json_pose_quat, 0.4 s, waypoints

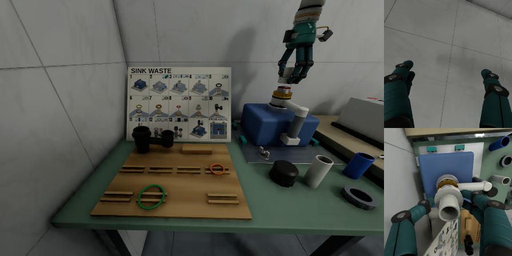R 455 -552 225, -2 -1 -100, -88 48 1, 46, tips 0 -32 145, 12 32 146, -12 32 147. L 357 34 901, 91 40 -10, 0 -22 -97, 126, tips 0 75 145, 12 -74 147, -12 -74 147. Base. Head -27 29. Camera 186 -42 283, 78 -40 -48, -46 -89 0
{"right": {"position": [0.455, -0.552, 0.225], "rotation": [0.009, 0.509, -0.861, -0.002], "gripper": 0.046, "thumb": [0.000, -0.032, 0.145], "index": [0.012, 0.032, 0.146], "middle": [-0.012, 0.032, 0.147]}, "left": {"position": [0.357, 0.034, 0.901], "rotation": [0.522, -0.658, 0.340, -0.424], "gripper": 0.126, "thumb": [0.000, 0.075, 0.145], "index": [0.012, -0.074, 0.147], "middle": [-0.012, -0.074, 0.147]}, "base": [0.000, 0.000, 0.000], "head": [-0.474, 0.498]}

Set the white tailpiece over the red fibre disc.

{"right": {"position": [0.456, -0.552, 0.215], "rotation": [-0.001, 0.509, -0.861, -0.003], "gripper": 0.032, "thumb": [0.000, -0.018, 0.142], "index": [0.012, 0.021, 0.144], "middle": [-0.012, 0.021, 0.144]}}
